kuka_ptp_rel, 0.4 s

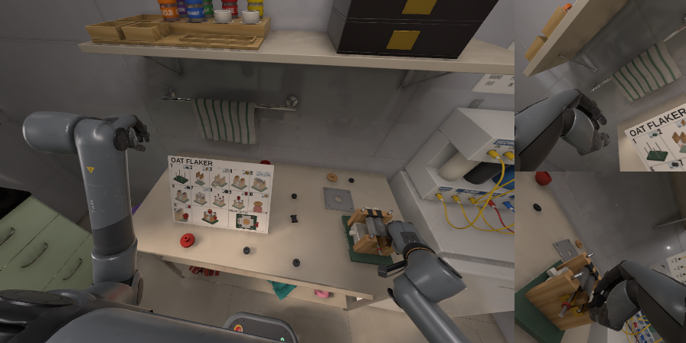R joints -32 48 -11 126 -17 -45 41, 434 -393 157, 26 -38 -89, 97 7 25, 23, tips 17 26 123, 25 66 125, 6 66 124, -14 43 56. L joints 10 20 22 136 14 -93 9, 499 421 404, 32 10 -94, -91 -24 -34, 14, tips 16 -31 123, 25 -62 124, 6 -62 124, -13 -40 66. Torso joints 781. Base. Camera 129 13 736, 68 11 -73, 16 -99 0

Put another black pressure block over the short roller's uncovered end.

R: PTP_REL {A1 0.40, A2 -1.67, A3 -1.03, A4 -1.07, A5 -1.85, A6 0.80, A7 0.50}
R: GRIP(7.8)
L: PTP_REL {A1 -0.02, A2 0.00, A3 0.06, A4 -0.01, A5 0.05, A6 0.02, A7 -0.03}
L: GRIP(14.3)
